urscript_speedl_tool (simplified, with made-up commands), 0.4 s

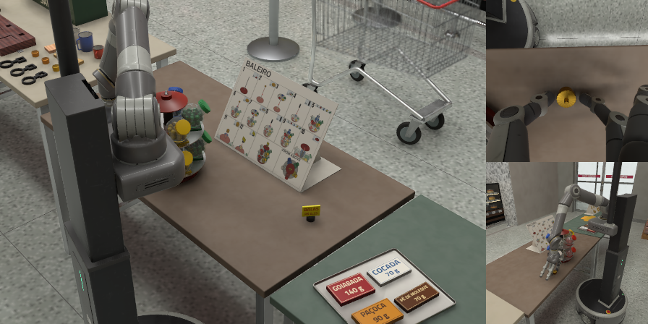R -481 1466 2197, -2 100 3, -60 -4 80, 45, tips 0 -35 176, 30 124 158, 0 33 178, -30 125 157. Base. Camera 1493, -1 58 82, 100 1 0

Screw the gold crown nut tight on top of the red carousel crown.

speedl(in_tool([0.000, 0.000, 0.000, 0.00, 0.00, 0.00]), a=5)
rq_move(197)
set_thumb([0.000, 0.010, 0.000])
set_index([0.000, 0.000, 0.000])
set_middle([0.000, -0.017, 0.000])
set_ring([0.000, 0.000, 0.000])
set_base([0.000, 0.000, 0.000])
